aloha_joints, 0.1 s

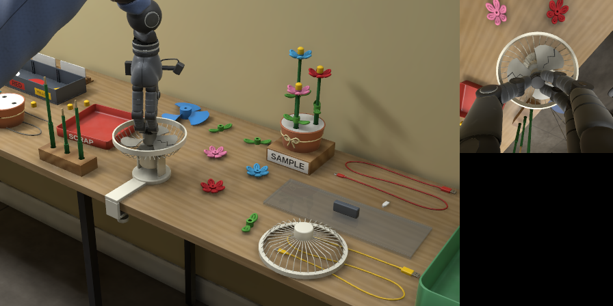R joints 4 136 -15 128 -53 30 -51, 472 -581 146, 0 0 -100, -100 -1 0, 14, tips 0 -20 175, 15 17 177, -15 17 177. Torso joints 452. Base. Camera -1004 -922 903, 87 9 -49, 11 -99 1
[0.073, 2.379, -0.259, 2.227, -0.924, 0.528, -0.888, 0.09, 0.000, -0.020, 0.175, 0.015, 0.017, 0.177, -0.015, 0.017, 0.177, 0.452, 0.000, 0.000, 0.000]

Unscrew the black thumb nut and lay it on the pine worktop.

[0.069, 2.403, -0.278, 2.231, -0.885, 0.532, -1.318, 0.00, 0.000, 0.014, 0.157, 0.015, -0.007, 0.166, -0.015, -0.007, 0.165, 0.453, 0.000, 0.000, 0.000]
